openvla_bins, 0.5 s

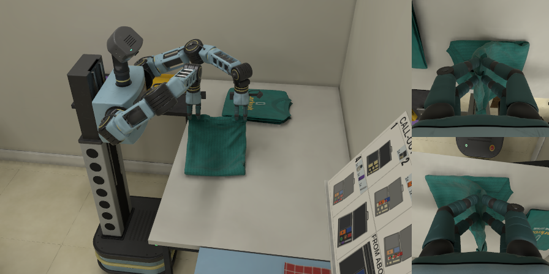R -50 -95 1900, 2 79 61, 5 -61 79, 1, tips 19 -10 129, 19 8 128, -19 8 129, -19 -9 129. L 154 -91 1885, 3 79 61, -6 61 -79, 1, tips 19 10 129, 19 -7 128, -19 -9 129, -19 10 129. Base. Camera 1270, -3 -79 -61

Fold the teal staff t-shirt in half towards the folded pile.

128 128 128 128 128 128 0 128 128 128 128 128 128 128 128 128 128 128 128 128 128 128 128 128 128 0 128 128 128 128 128 128 128 128 128 128 128 128 122 187 128
